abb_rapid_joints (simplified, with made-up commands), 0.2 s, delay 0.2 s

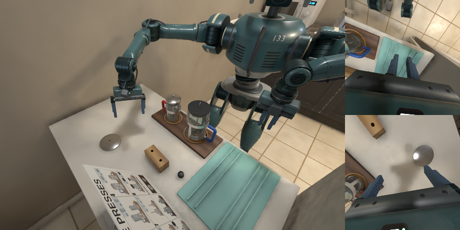R joints 98 58 -106 83 -87 70 -30, 550 -372 951, 19 4 -98, 80 -59 13, 110. L joints 126 38 -124 126 -71 67 -107, 348 141 1000, -1 0 -100, 4 100 0, 22. Torso joints 405. Base. Camera 873 79 1424, -60 -41 -68, -56 83 0
T_ROB_R: MoveAbsJ [97.9,57.9,-106.1,82.7,-87.2,70.1,-29.9], v10, fine, tool0;
T_ROB_R: g_MoveTo 110.0;
T_ROB_L: MoveAbsJ [126.1,37.8,-123.9,125.8,-71.3,66.8,-106.5], v10, fine, tool0;
T_ROB_L: g_MoveTo 22.0;
Set_torso [404.5];
Set_base [0.0,0.0,0.0];

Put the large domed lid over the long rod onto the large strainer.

T_ROB_R: MoveAbsJ [85.5,44.5,-101.7,48.8,-80.6,58.0,-12.9], v800, fine, tool0;
T_ROB_L: MoveAbsJ [126.1,37.8,-123.9,125.8,-71.2,66.8,-106.6], v10, fine, tool0;
Set_base [0.0,-0.2,0.0];
